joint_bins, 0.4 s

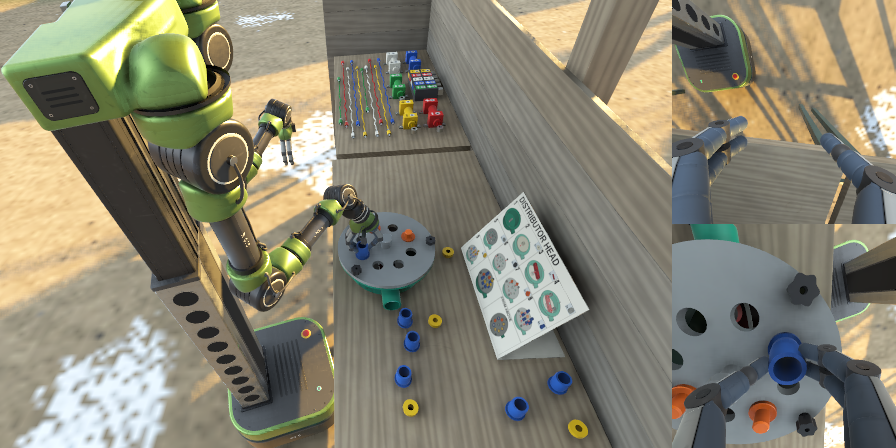R joints -40 -5 101 -31 -74 -122, 409 -4 964, -3 3 -100, -97 25 4, 30, tips 0 -22 143, 12 24 145, -12 26 146. L joints 50 -18 124 -18 -71 -153, 264 491 1037, 0 0 -100, 22 98 -1, 79, tips 0 49 145, 12 -47 147, -12 -48 147. Torso joints 826. Base. Camera 178 -750 1888, 14 68 -72, 96 -27 -7

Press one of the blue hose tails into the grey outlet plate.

129 128 128 128 128 127 75 128 109 135 128 144 132 128 145 132 128 128 128 128 128 128 161 128 128 128 128 128 128 128 128 128 128 128 128 128
